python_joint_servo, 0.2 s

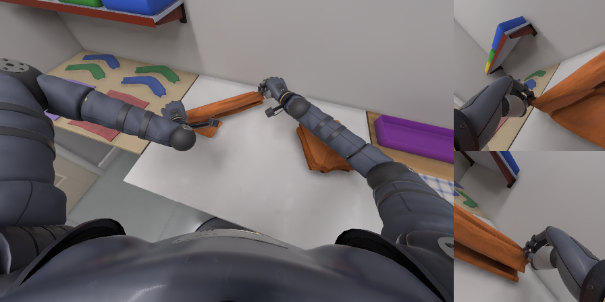R joints 45 39 -56 88 8 -19 50, 703 -136 89, 61 28 -74, 67 31 67, 0, tips 19 49 121, 23 59 126, 4 53 125, -12 49 122, -28 51 109. L joints 95 35 -126 125 15 -102 128, 534 199 95, 48 22 -85, -77 -36 -53, 0, tips 13 -59 116, 25 -55 125, 3 -53 124, -12 -50 122, -28 -52 110. Torso joints 669. Camera 118 2 544, 51 2 -86, 4 -100 0
right.servo_j([0.791, 0.675, -0.973, 1.542, 0.136, -0.324, 0.875])
right.gripper.move(0.000)
right.move_thumb(0.019, 0.049, 0.121)
right.move_index(0.023, 0.059, 0.126)
right.move_middle(0.004, 0.053, 0.125)
right.move_ring(-0.012, 0.049, 0.122)
right.move_little(-0.028, 0.051, 0.109)
left.servo_j([1.651, 0.616, -2.191, 2.182, 0.270, -1.777, 2.229])
left.gripper.move(0.000)
left.move_thumb(0.013, -0.059, 0.116)
left.move_index(0.025, -0.055, 0.125)
left.move_middle(0.003, -0.053, 0.124)
left.move_ring(-0.012, -0.050, 0.122)
left.move_little(-0.028, -0.052, 0.110)
torso.move(0.669)

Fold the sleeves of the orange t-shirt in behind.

right.servo_j([0.698, 0.678, -0.899, 1.573, 0.061, -0.294, 0.886])
right.move_thumb(0.020, 0.075, 0.105)
right.move_index(0.019, 0.035, 0.115)
right.move_middle(0.005, 0.044, 0.120)
left.servo_j([1.612, 0.591, -2.197, 2.198, 0.243, -1.835, 2.258])
left.move_thumb(0.019, -0.073, 0.107)
left.move_index(0.020, -0.036, 0.116)
left.move_middle(0.004, -0.045, 0.120)
left.move_ring(-0.012, -0.051, 0.122)
left.move_little(-0.027, -0.052, 0.109)
